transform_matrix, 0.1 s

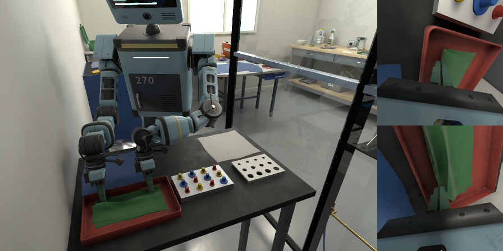R 618 -90 26, 30 15 -94, 84 42 34, 2. L 543 70 25, 30 16 -94, 84 43 34, 2. Base. Camera 1182 301 629, -89 -11 -45, -11 99 -2
right matrix: -0.444 0.843 0.303 0.618 0.896 0.418 0.148 -0.090 -0.002 0.338 -0.941 0.026; gripper: 0.002
left matrix: -0.461 0.837 0.296 0.543 0.887 0.433 0.160 0.070 0.006 0.336 -0.942 0.025; gripper: 0.002
base: 0.000 0.000 0.000

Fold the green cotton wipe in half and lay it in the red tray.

right matrix: -0.444 0.843 0.303 0.618 0.896 0.419 0.148 -0.090 -0.002 0.337 -0.942 0.026; gripper: 0.014
left matrix: -0.461 0.837 0.295 0.543 0.887 0.433 0.160 0.070 0.006 0.336 -0.942 0.025; gripper: 0.014
